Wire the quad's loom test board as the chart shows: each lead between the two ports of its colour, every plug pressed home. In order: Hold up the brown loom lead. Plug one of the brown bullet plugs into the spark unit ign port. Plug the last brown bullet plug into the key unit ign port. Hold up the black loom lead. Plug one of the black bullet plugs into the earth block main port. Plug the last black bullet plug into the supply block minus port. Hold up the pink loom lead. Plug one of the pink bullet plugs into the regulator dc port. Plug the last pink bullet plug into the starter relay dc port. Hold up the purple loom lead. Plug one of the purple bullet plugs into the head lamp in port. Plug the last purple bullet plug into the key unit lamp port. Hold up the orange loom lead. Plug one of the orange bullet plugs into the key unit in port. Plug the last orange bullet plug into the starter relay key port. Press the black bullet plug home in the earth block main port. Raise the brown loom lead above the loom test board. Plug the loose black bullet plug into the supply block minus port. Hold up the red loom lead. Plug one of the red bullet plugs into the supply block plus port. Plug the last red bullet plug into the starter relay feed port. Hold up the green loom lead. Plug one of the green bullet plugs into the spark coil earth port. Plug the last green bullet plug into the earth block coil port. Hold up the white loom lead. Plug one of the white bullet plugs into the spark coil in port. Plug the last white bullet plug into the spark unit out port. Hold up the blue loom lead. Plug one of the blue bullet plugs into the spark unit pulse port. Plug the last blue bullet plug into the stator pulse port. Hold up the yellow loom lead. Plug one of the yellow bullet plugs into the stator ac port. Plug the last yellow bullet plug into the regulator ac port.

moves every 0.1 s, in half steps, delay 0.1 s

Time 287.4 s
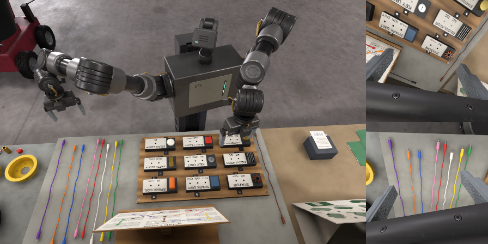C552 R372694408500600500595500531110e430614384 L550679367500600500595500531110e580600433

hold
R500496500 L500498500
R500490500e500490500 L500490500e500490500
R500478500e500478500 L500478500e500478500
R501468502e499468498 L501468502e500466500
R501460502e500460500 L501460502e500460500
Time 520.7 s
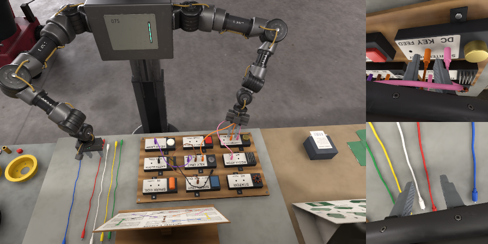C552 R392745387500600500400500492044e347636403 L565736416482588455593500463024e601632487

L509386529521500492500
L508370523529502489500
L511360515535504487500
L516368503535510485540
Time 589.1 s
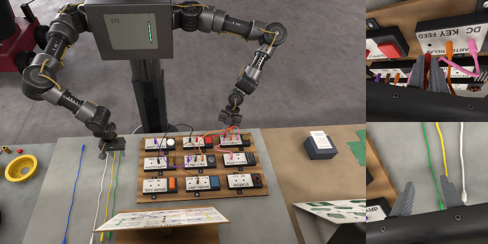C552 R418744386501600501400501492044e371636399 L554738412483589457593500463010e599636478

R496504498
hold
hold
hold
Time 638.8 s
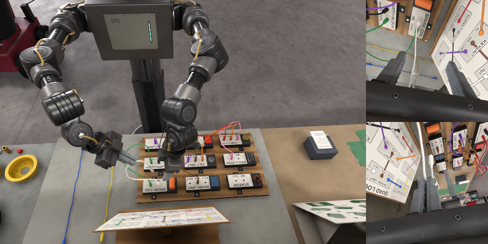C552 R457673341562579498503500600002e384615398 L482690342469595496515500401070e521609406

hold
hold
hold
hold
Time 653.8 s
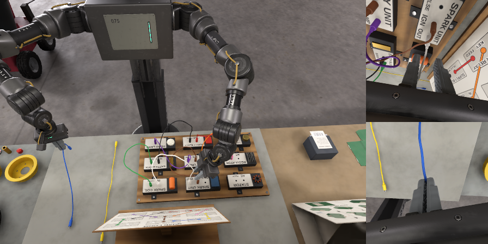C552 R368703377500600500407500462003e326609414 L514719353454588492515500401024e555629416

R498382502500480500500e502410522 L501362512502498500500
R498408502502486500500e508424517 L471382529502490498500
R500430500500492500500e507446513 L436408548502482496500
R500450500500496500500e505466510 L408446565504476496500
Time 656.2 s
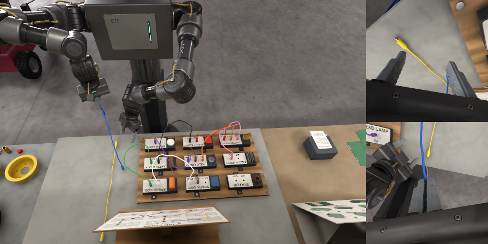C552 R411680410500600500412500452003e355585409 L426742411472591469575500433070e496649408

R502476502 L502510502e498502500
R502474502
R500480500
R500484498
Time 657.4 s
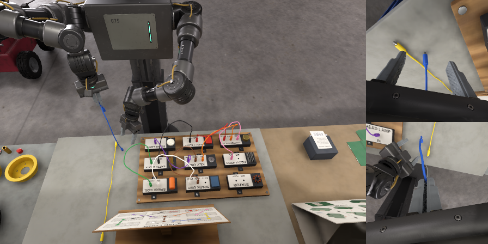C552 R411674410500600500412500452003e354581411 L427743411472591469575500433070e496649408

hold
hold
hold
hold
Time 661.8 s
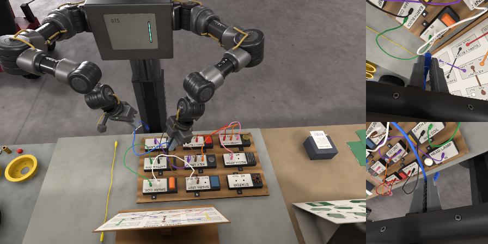C552 R457684384544588516417533546003e371610399 L492691363461591484546504411010e559612419

R612520437542556478500 L620500432495530509500
R612520437546554479500 L620502432495528509500
R610520437548552481500 L616508435493528509500
R603516442546546481500 L605532444493526509500
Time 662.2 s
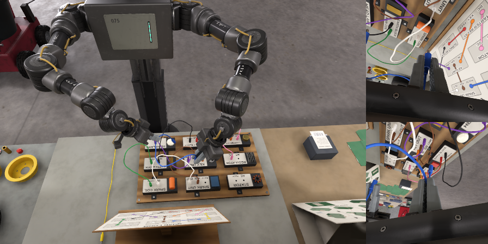C552 R480688371563574523446521582003e389625398 L517692349452587490526503404010e558613419

R592516449543540484500e617542527 L588564455493522507500
R571512461535530489500e607528530 L556600475494514503500
R549506471523520492500e587522528 L524624494496506500500
R525500486512512495500 L499634510498502500500
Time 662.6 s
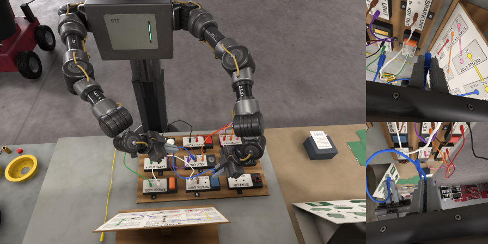C552 R495690363574563525467501594003e411632404 L530710343448585492515500401010e548629413

L488626521
R500498500 L477608532
L474586541
R500498502 L478562542
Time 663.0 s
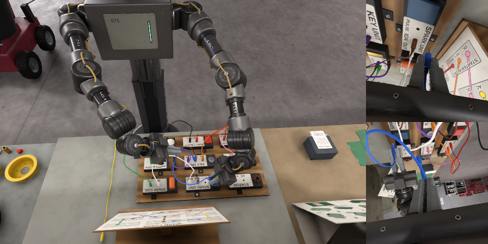C552 R496690362575561524469500595003e413633405 L527732349448585492515500401010e548643415

L483542534
L490522519
hold
L496500502
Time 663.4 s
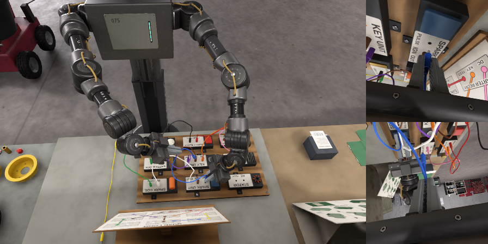C552 R497690362575562524469500595003e413632405 L525738353448585492515500401010e551646417

hold
hold
hold
hold
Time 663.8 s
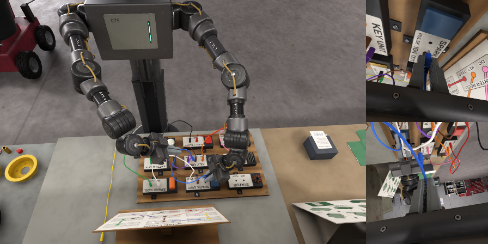C552 R496690362575562524469500595003e413632405 L525738354448585492515500401010e551645417

hold
hold
hold
L502514500502500496500
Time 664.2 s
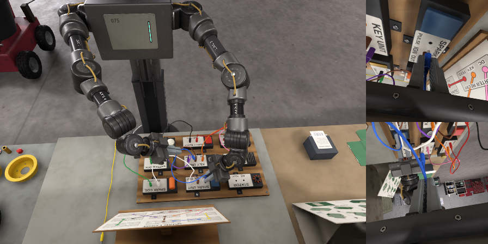C552 R496690362575562524469500595003e413632405 L524738354448585492515500401010e551645417

L502526498503500492500
L502530498
L500524498500500496500
L500524502
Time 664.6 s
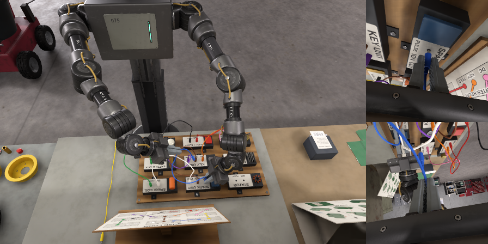C552 R496690362575562524469500595003e413632405 L525743353451587493515501401010e546649416

L500526500e488518499
L500524500
hold
hold
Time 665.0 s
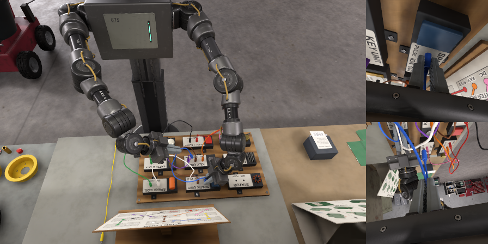C552 R496690363575562524469501595003e413632405 L525744353451587493514500401010e545650416

hold
hold
hold
L500504500
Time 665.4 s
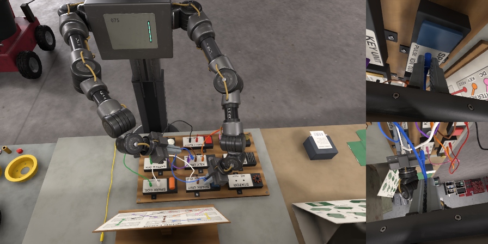C552 R496690363575562524469501595003e413632405 L525744353451587493515500401010e545650416

L500496500
L500494500
hold
hold
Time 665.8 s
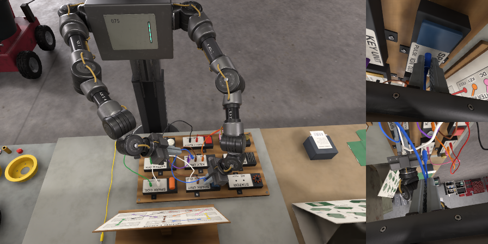C552 R497690362575562524469500595003e413632405 L525744353452587494514501401010e547649416

hold
hold
hold
hold
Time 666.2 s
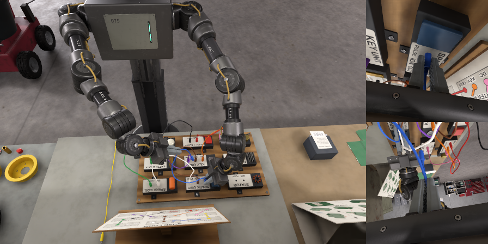C552 R497690362575562524469500595003e413632405 L525744353452587493515501401010e546649416

hold
hold
hold
hold
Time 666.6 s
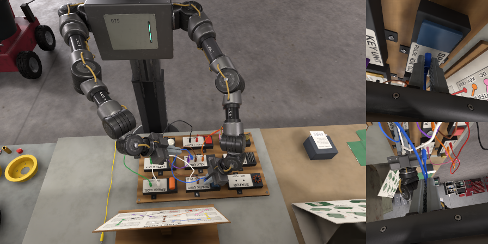C552 R497690362575562524469500595003e413632405 L525744353452587493515501401010e546649416

hold
hold
hold
hold
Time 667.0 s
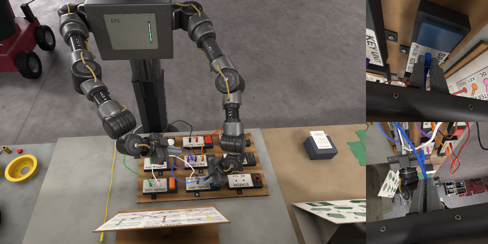C552 R497690362575562524469500595003e413632405 L525744353452587493515501401010e546649416

hold
hold
hold
hold
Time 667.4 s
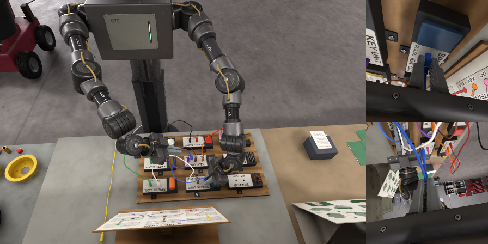C552 R497690362575562524469500595003e413632405 L525744353452587493515501401010e546649416

L500496500500500500514
L500500500
hold
L502500504
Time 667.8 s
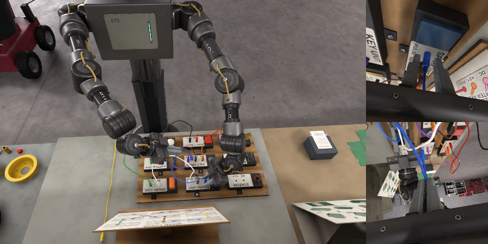C552 R496690362575562524469500595003e413632405 L525744353452587493515501401024e546649416

L510484503
L520464504
L525440512
R500496502 L524418522500500500540
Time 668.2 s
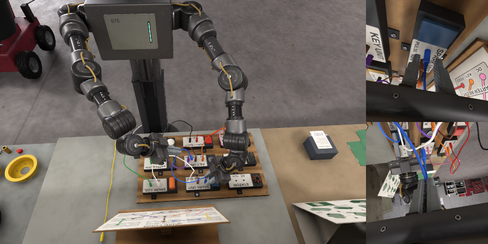C552 R496690362575562524469500595003e413632405 L528738354452587493515500401024e552643417

R506486503 L514398537500500500540
R514472503e504484502 L501386548500500500540
R522458504e510474501 L495378555500500500530e580408555
R525454506e515472505 L493378555502502498500e559410551
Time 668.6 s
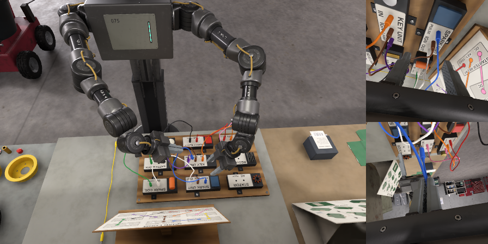C552 R499685362575562525469500595003e414629405 L529715362452587492515499401069e569626426

R522458504e515476505 L488390543505502485500
R514470503e508484503 L483408528505500473500
R506484499e502490500 L483438512505500473500
Re498496498 L486464501506500479500
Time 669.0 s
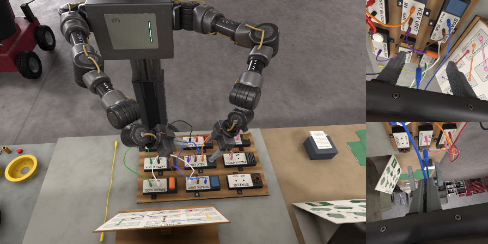C552 R503679363575562524469500595003e416626406 L527696369464593494515499401070e571610429

L494488499505500487500
hold
hold
hold
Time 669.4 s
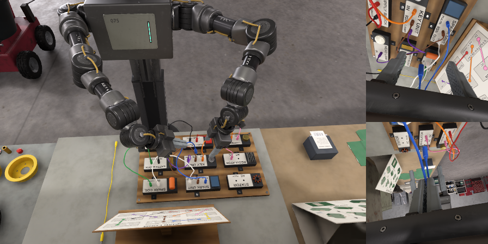C552 R503679363575562524469500595003e416626406 L526695369470595496515500401070e569608428

hold
hold
hold
hold
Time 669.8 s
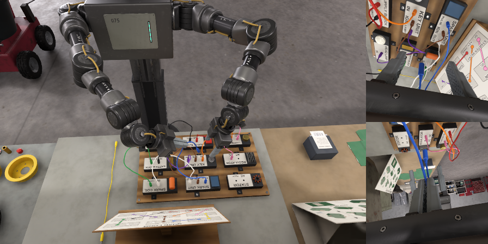C552 R503679363575562524469500595003e416626406 L526695369470595496515500401070e569608427

hold
hold
hold
hold
